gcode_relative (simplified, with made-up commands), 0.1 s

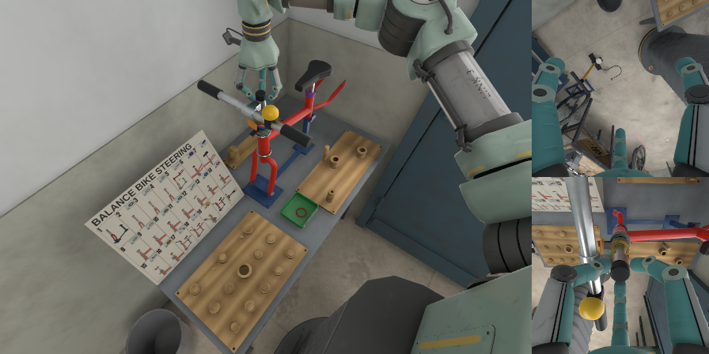R 588 -403 449, 0 0 -100, -55 -84 0, 30, tips 0 -22 146, 20 11 146, -20 11 146. L 408 349 594, 0 0 -100, 0 -100 0, 142, tips 0 82 147, 71 -41 147, -71 -41 147. Base. Camera 246 47 897, 34 -45 -82, -82 -57 -3

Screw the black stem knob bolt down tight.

T1 G91 G1 X0.1 Y-0.3 Z-0.4 A0.0 B-0.1 C10.1 S26.8
T1 M100 (thumb) 0.0 2.9 0.1
T1 M100 (index) -2.9 -0.3 0.3
T1 M100 (middle) 2.2 -1.0 0.0
